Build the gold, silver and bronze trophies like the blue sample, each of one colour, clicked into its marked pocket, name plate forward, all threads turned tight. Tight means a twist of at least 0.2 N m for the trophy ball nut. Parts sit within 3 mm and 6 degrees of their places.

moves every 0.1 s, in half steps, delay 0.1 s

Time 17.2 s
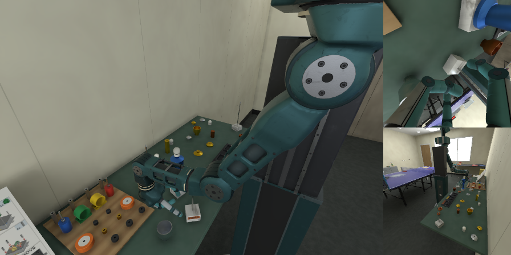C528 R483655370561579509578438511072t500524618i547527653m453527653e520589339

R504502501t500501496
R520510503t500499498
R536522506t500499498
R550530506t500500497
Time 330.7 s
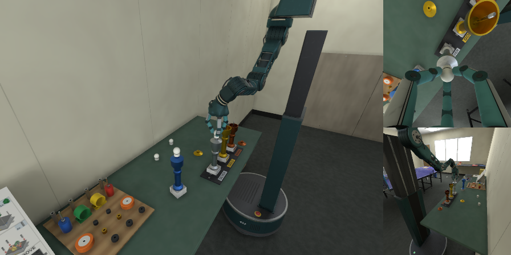C528 R532605439500600499582499442025t500479653i518510653m482510653e584553482

R500500500502570500500
R500488500502542500500
R500478500502508500500
R500480500500464500500
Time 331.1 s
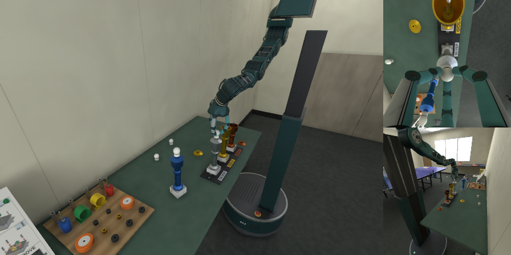C528 R532605439500600500547500412024t500480653i518510653m482510654e579540476

R500490500500428500500t500500501i501500500m498501499
R501498504500404500500t500497502i503502501
R499500504500392500500t500495502i507504501
R500502502500386500500t500498500i503502500m499501500
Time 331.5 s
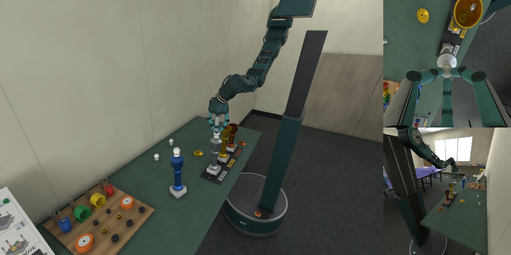C528 R532602438501600500580499440020t500481653i516509652m484509652e584552481

R500502500500386502500t500500499i500500501
R500500502500384502500t500502499i498499500
R499500504500384500500
R500508502500414500500
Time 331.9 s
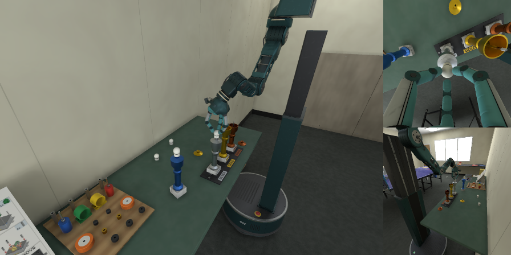C528 R532602438500600500598500518025t500479653i518511653m483510652e588565492

R500522502500460502500
R500524500500518500500
R500516500500572498500
R502508500500606498500i498499500m502499501
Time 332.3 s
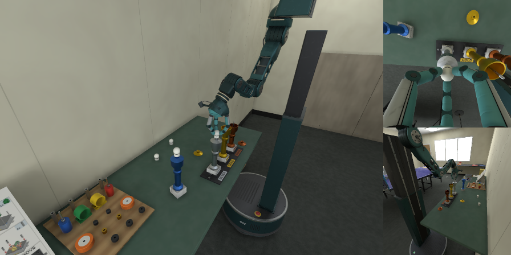C528 R532605439500600500588500548025t500480653i518510653m482510652e588568495

R502506500500618500500m503498501
R500506500502618500500t500502499i496498499m504497500
R500504500502620500500t500503499i495497498m505497499
R500504500502608500500t500504499i494496497m506497497
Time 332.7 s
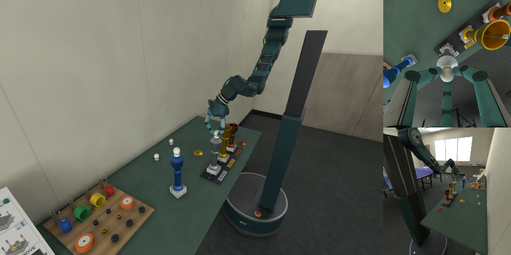C528 R532606439501600499596499473025t500479653i519511653m482510654e587560487

R500504500502590500500t500505499i492496496m506496496
R498504500502580500500
R500498500502564500500
R500484500502534500500t500502500i498499500m501500500
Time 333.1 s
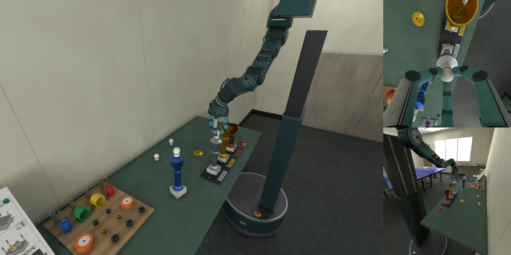C528 R532606439500600499558499419025t500479653i518510653m483510653e581545478

R500476500502494500500t500502499i497498500
R500482500500450500500t500503498
R502494502500420500500t500503497i497498499
R501498504500402500500t500501499
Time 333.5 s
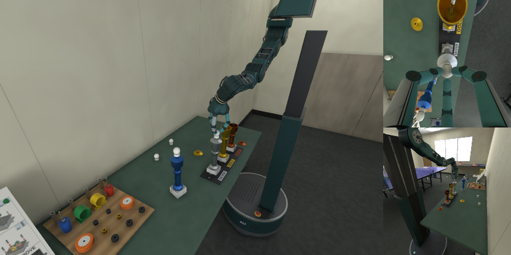C528 R532603438500600500559500419022t500481652i516510653m483510653e581545478

R501500504500390500500t500499501i500500499
R500502502500386500500t500498502i501501500
R498500502500386502500i502501500
R498500502500384502500
